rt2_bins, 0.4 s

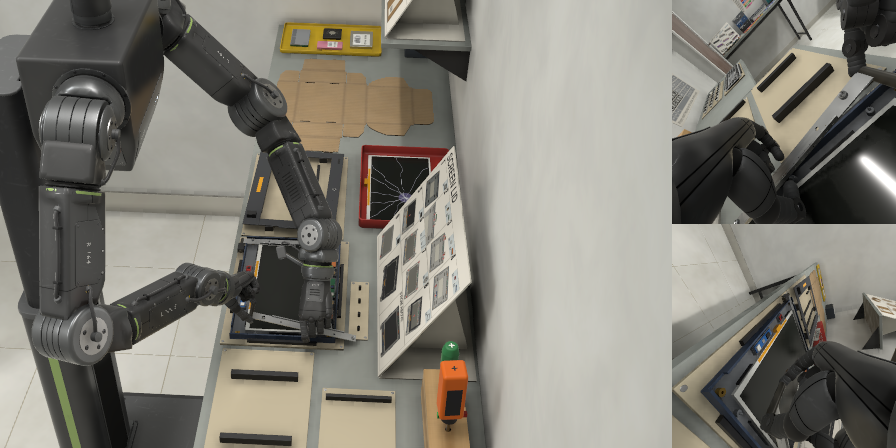R 293 -58 60, 50 0 -86, 3 100 2, 23, tips 13 15 105, 13 63 105, 5 38 53, -8 36 47, -18 36 42. L 410 -76 20, 0 0 -100, 3 100 0, 15, tips 14 -20 90, 15 -59 92, 5 -37 62, -8 -34 55, -18 -33 50. Base. Camera 497 -1325 1340, -2 77 -64, 100 5 2

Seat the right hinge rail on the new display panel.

0 128 128 128 128 128 128 231 128 128 128 128 128 128 128 128 128 128 128 128 128 128 128 128 128 127 128 128 128 227 128 124 128 128 132 128 128 128 128 128 128 128 128 128 128 128 128 128
